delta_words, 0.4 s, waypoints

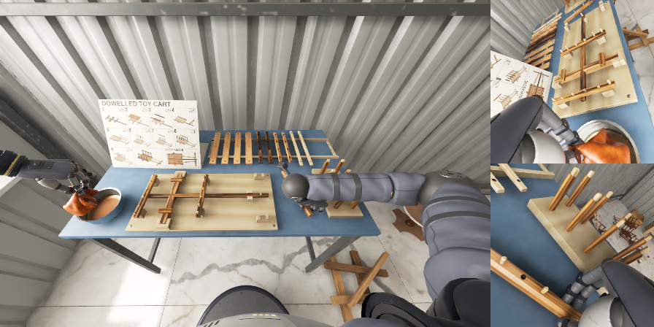R 232 564 312, 0 100 0, 94 0 33, 12, tips 15 33 124, 24 60 125, 6 59 125, -10 40 64, -21 39 58. L -531 442 296, 0 100 0, -91 0 -42, 0, tips 14 -39 125, 20 -51 126, 4 -49 126, -12 -46 122, -28 -88 110. Base. Camera 580, 0 73 69, 100 0 0

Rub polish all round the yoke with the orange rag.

R left 15 up 41 tipnear 3 ccw 3 tipleft 5 close 12t502522492i498490497m499489495r500500495l501501497 L right 0t505470486i499518492m501508495r500500500l500499500 B500500500
